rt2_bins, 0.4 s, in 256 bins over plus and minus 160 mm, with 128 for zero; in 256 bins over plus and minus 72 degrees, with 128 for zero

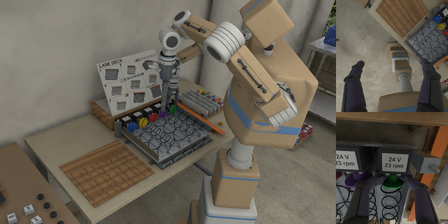R 331 -491 70, -4 3 -100, -71 -71 0, 19, tips 0 -17 146, 0 18 146. L 394 111 495, 0 0 -100, 0 -100 0, 126, tips 0 75 146, 0 -74 147. Base. Camera 410 1135 1105, -3 -83 -55, -100 -2 9

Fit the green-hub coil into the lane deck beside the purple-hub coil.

0 128 127 151 128 128 128 179 128 120 128 128 136 128 128 128 128 128 128 128 0 128 128 128 128 128 128 128 128 128
